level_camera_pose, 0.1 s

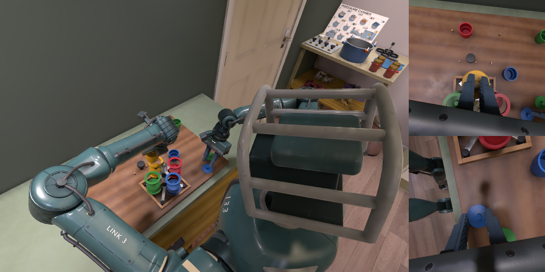R 89 773 622, -25 94 -25, -72 0 70, 28. L -126 641 557, -30 86 40, 82 1 58, 10. Base. Camera 849, 7 71 70, 100 -9 0
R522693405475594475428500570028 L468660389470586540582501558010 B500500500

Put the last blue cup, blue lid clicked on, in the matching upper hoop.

R522693406475594475428500570028 L470662391470586541582501558000
